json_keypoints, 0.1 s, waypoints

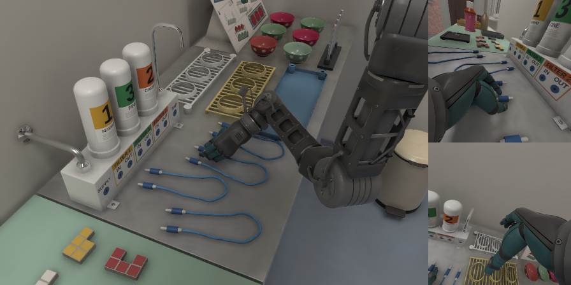R 461 -33 406, 8 5 -100, 96 -26 7, 96, tips 15 -12 123, 21 106 124, 4 106 125, -13 107 122. L 445 133 13, 71 -1 -70, -1 -100 0, 12, tips 16 -27 125, 15 -66 125, 6 -44 75, -10 -40 66. Base. Camera 94 859 737, 31 -69 -65, -91 -41 0
{"right": {"points": [451.3, -38.6, 525.5, 405.4, -17.5, 402.1, 517.0, -48.1, 409.9], "thumb": [14.9, -12.0, 123.1], "index": [21.1, 105.6, 124.2], "middle": [3.9, 106.3, 125.3], "ring": [-12.6, 106.7, 121.6]}, "left": {"points": [359.7, 134.1, 97.3, 445.2, 116.5, 13.4, 445.6, 148.8, 13.3], "thumb": [15.9, -27.5, 124.6], "index": [15.5, -65.8, 125.3], "middle": [6.3, -43.8, 74.6], "ring": [-9.9, -40.2, 66.2]}, "base": [0.0, 0.0, 0.000]}

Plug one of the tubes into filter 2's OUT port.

{"right": {"points": [451.2, -38.5, 525.6, 405.3, -17.4, 402.2, 516.9, -48.1, 410.0]}, "left": {"points": [359.8, 133.1, 97.0, 445.5, 116.7, 13.2, 445.4, 149.0, 13.0], "thumb": [14.2, -27.5, 123.7], "index": [15.2, -65.7, 125.3], "middle": [6.2, -43.6, 75.1], "ring": [-10.8, -40.2, 66.0]}, "base": [0.0, 0.8, 0.000]}
